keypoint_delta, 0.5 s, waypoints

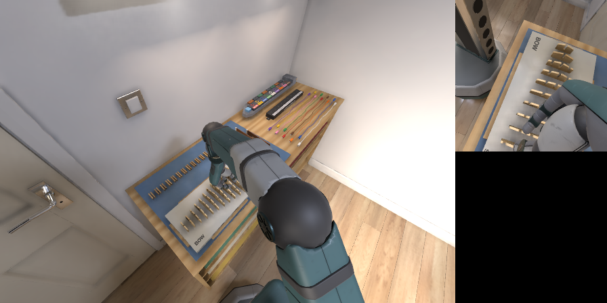R 14 604 367, 60 79 13, -66 58 -47, 4, tips 15 33 124, 16 60 126, 6 44 74. Base. Head 52 49. Camera 1562, 0 75 66, 100 0 0

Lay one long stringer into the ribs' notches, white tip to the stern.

R500500501504498501498503497t500500501i500500500m500500500 B611506566
